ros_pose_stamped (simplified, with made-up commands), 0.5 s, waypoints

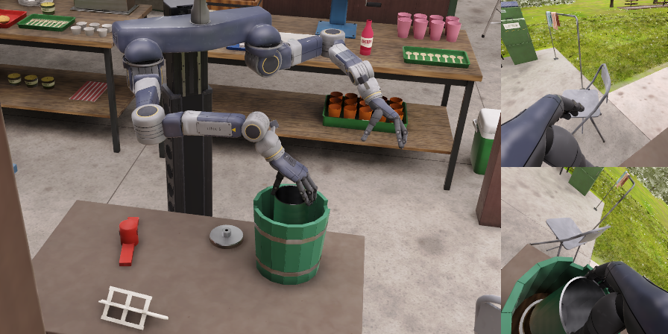R 607 64 252, 0 0 -100, 65 76 0, 93, tips 15 -8 124, 21 99 125, 4 101 125, -13 98 122, -28 96 106. L 509 433 302, 40 -38 -84, -72 -69 -3, 96, tips 15 12 123, 21 -106 124, 4 -106 125, -13 -107 122, -28 -104 102. Base. Camera 1901 -690 1236, -77 37 -51, 42 91 3
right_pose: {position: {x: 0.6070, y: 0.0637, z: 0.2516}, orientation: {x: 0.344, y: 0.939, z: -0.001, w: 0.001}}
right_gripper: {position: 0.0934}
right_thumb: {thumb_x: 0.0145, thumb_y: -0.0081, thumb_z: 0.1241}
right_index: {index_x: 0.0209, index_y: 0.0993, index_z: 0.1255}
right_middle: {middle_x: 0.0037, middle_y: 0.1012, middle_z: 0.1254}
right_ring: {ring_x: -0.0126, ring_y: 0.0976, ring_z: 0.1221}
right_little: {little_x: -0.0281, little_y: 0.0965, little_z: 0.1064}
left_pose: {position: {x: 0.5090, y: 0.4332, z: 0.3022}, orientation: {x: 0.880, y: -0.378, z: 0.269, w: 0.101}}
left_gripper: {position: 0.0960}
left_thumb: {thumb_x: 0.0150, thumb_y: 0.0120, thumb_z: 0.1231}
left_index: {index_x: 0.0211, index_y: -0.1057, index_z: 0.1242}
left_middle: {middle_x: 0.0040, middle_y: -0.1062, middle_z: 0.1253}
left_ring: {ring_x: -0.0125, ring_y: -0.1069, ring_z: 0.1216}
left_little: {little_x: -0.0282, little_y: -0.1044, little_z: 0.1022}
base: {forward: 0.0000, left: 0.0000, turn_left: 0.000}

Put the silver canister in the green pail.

right_pose: {position: {x: 0.6050, y: 0.0641, z: 0.1841}, orientation: {x: 0.344, y: 0.939, z: -0.002, w: 0.007}}
right_gripper: {position: 0.0780}
right_thumb: {thumb_x: 0.0153, thumb_y: 0.0450, thumb_z: 0.1222}
right_index: {index_x: 0.0182, index_y: 0.0654, index_z: 0.1265}
right_middle: {middle_x: 0.0057, middle_y: 0.0819, middle_z: 0.1255}
right_ring: {ring_x: -0.0106, ring_y: 0.0873, ring_z: 0.1233}
right_little: {little_x: -0.0280, little_y: 0.0965, little_z: 0.1064}
left_pose: {position: {x: 0.5087, y: 0.4334, z: 0.3023}, orientation: {x: 0.880, y: -0.378, z: 0.269, w: 0.101}}
